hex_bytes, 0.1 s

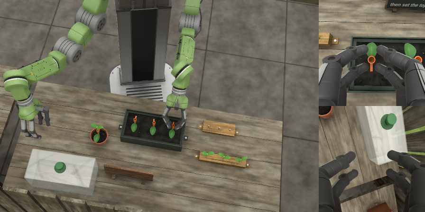R -407 1564 649, 18 92 -35, -34 -27 -90, 53, tips 18 -35 147, 18 34 147, -18 34 147, -18 -34 147. L 136 1694 734, -10 77 -63, -99 0 16, 12, tips 18 15 146, 18 -14 146, -18 -13 146, -18 13 146. Base. Camera 1817, 4 90 44, 100 -4 0

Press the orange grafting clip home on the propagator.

80080080080080080094180080080080080080080080080080080080081E7FE7E4800800800DF7800800800800800800800800800800800800800800800
